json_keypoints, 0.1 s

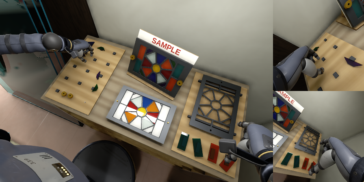R 460 -402 249, 0 0 -100, 100 0 0, 72, tips 15 -12 123, 15 106 124, 6 44 74, -10 40 66, -21 39 60. L 543 319 60, -1 0 -100, -100 7 1, 20, tips 15 -23 124, 15 -71 125, 6 -43 74, -10 -40 66, -22 -39 60. Base. Camera 270 -194 708, 34 25 -91, 54 -84 -3
{"right": {"points": [459.6, -402.0, 369.5, 413.7, -401.9, 249.5, 505.6, -401.9, 249.5], "thumb": [15.1, -12.3, 123.0], "index": [15.4, 105.5, 123.8], "middle": [5.7, 43.5, 74.1], "ring": [-9.7, 40.4, 66.3], "little": [-21.1, 39.0, 59.9]}, "left": {"points": [544.1, 319.8, 180.1, 523.5, 320.8, 60.3, 563.1, 317.9, 60.0], "thumb": [14.9, -22.6, 124.2], "index": [15.2, -71.3, 125.2], "middle": [6.5, -43.4, 74.1], "ring": [-10.2, -40.4, 66.2], "little": [-21.5, -38.8, 59.6]}, "base": [0.0, 0.0, 0.000]}

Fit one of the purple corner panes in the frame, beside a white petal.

{"right": {"points": [459.8, -402.2, 369.3, 413.9, -402.2, 249.3, 505.6, -402.2, 249.3], "thumb": [14.9, -12.0, 123.1], "index": [15.7, 105.6, 124.2], "middle": [5.7, 43.5, 74.0], "ring": [-9.8, 40.6, 66.2], "little": [-20.6, 38.9, 60.0]}, "left": {"points": [555.8, 368.9, 178.0, 536.1, 367.4, 57.9, 575.7, 370.9, 58.0], "thumb": [15.0, -22.3, 124.2], "index": [15.0, -71.0, 125.2], "middle": [5.7, -43.7, 74.2], "ring": [-10.2, -40.5, 65.8], "little": [-21.4, -38.8, 59.6]}}
